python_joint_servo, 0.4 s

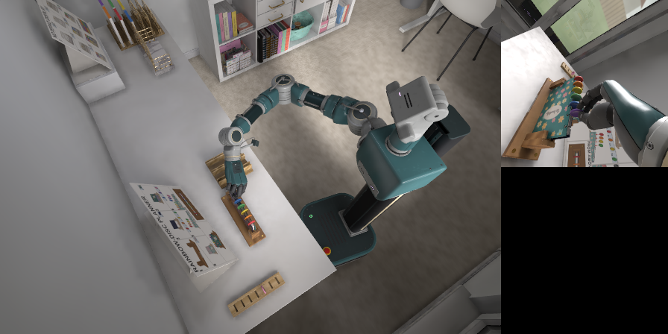R joints 68 58 -67 95 120 -55 -80, 564 -127 930, 35 28 -89, -13 96 25, 0, tips 14 41 123, 24 54 125, 6 54 125, -11 43 56, -22 42 51. Torso joints 628. Base. Camera 633 310 1990, -13 -44 -89, -95 32 -1
arm.servo_j([1.192, 1.005, -1.177, 1.656, 2.101, -0.961, -1.394])
arm.gripper.move(0.000)
arm.move_thumb(0.014, 0.041, 0.123)
arm.move_index(0.024, 0.054, 0.125)
arm.move_middle(0.006, 0.054, 0.125)
arm.move_ring(-0.011, 0.043, 0.056)
arm.move_little(-0.022, 0.042, 0.051)
torso.move(0.628)
base.move(0.000, 0.000, 0.000)

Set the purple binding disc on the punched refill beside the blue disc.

arm.servo_j([1.181, 1.020, -1.203, 1.667, 2.121, -0.905, -1.431])
arm.gripper.move(0.001)
arm.move_thumb(0.017, 0.055, 0.118)
arm.move_index(0.022, 0.046, 0.121)
arm.move_middle(0.006, 0.047, 0.122)
